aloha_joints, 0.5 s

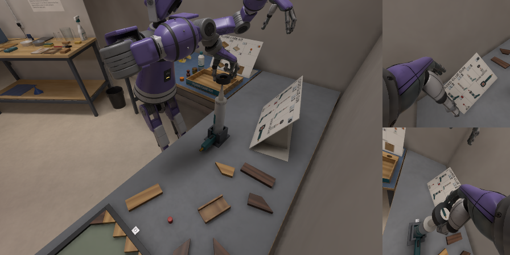R joints 120 37 -87 116 -87 62 -157, 404 18 1195, 0 0 -100, 50 87 0, 60, tips 15 9 124, 24 84 126, 6 84 125, -10 43 56. L joints 106 58 -42 99 74 -109 30, 464 320 1334, 0 0 -100, -100 0 0, 96, tips 15 12 123, 21 -106 124, 4 -106 125, -13 -107 122. Torso joints 508. Base. Camera 789 -593 1546, -52 53 -67, 74 68 -3
[1.853, 1.019, -0.727, 1.720, 1.294, -1.900, 0.519, 1.00, 0.015, 0.012, 0.123, 0.021, -0.106, 0.124, 0.004, -0.106, 0.125, -0.013, -0.107, 0.122, 2.090, 0.639, -1.511, 2.016, -1.520, 1.074, -2.741, 0.63, 0.015, 0.009, 0.124, 0.024, 0.084, 0.126, 0.006, 0.084, 0.125, -0.010, 0.043, 0.056, 0.508, 0.000, 0.000, 0.000]

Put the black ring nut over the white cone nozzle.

[1.851, 1.020, -0.727, 1.721, 1.294, -1.899, 0.520, 1.00, 0.015, 0.012, 0.123, 0.021, -0.106, 0.124, 0.004, -0.106, 0.125, -0.013, -0.107, 0.122, 1.991, 0.662, -1.604, 2.078, -1.687, 0.967, -2.690, 0.47, 0.016, 0.026, 0.123, 0.023, 0.077, 0.125, 0.006, 0.077, 0.124, -0.010, 0.043, 0.056, 0.509, 0.000, 0.000, 0.000]
